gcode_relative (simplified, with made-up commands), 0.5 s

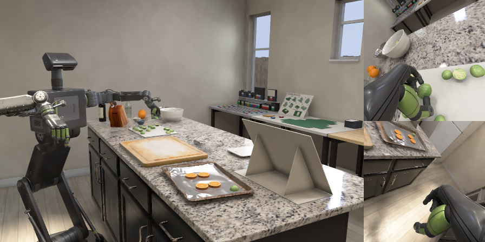R 427 -283 170, 0 -1 -100, 100 0 0, 30, tips 15 15 125, 15 78 125, 7 44 74, -9 41 66, -21 39 60. L 146 770 96, 0 -1 -100, 9 -100 1, 18, tips 17 -24 107, 17 -68 108, 6 -44 66, -10 -42 59, -22 -41 53. Base. Camera 1674 -1147 534, -55 82 -18, 83 56 0

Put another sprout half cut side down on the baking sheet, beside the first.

T1 G91 G1 X-2.4 Y0.9 Z1.2 A0.0 B-0.1 C0.0 S30.1
T2 G91 G1 X-2.2 Y0.9 Z0.5 A0.0 B-0.1 C0.0 S14.2
M100 (base) 14.5 -8.5 0.0
